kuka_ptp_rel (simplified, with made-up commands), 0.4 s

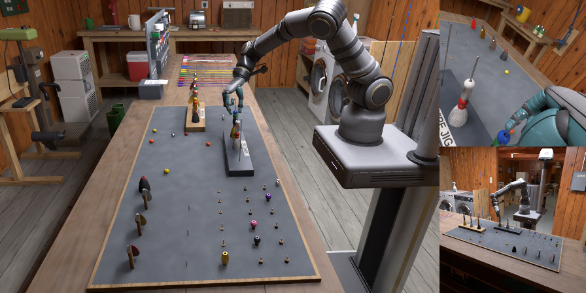R joints -11 35 -56 104 74 76 -93, 458 -117 136, -13 28 -95, 91 42 0, 13, tips 13 21 105, 13 56 105, 6 37 61. Torso joints 581. Base. Camera 572 907 535, -5 -88 -46, -100 6 0

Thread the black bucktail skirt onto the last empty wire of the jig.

PTP_REL {A1 -0.03, A2 -0.43, A3 -0.62, A4 -1.22, A5 -0.77, A6 0.90, A7 1.30}
GRIP(13.7)
SET_thumb({thumb_x -0.1, thumb_y 1.1, thumb_z 0.1})
SET_middle({middle_x 0.1, middle_y -0.9, middle_z 1.2})
